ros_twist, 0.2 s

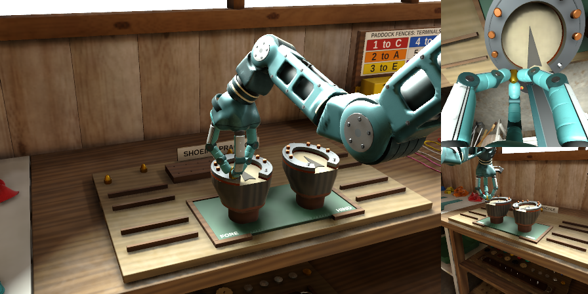R 613 48 1032, -1 0 -100, -76 -65 0, 11, tips 0 -15 150, 12 7 150, -11 6 149. Base. Camera -92 467 1417, 81 -44 -38, -48 -88 0

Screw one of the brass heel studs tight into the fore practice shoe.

twist: {linear: {x: 0.000, y: 0.000, z: 0.000}, angular: {x: 0.04, y: 0.00, z: -1.45}}
gripper: {position: 0.000}
thumb: {thumb_x: 0.000, thumb_y: 0.003, thumb_z: -0.005}
index: {index_x: -0.016, index_y: -0.012, index_z: -0.009}
middle: {middle_x: 0.006, middle_y: -0.001, middle_z: -0.005}
cmd_vel: {linear: {x: 0.000, y: 0.000}, angular: {z: 0.00}}
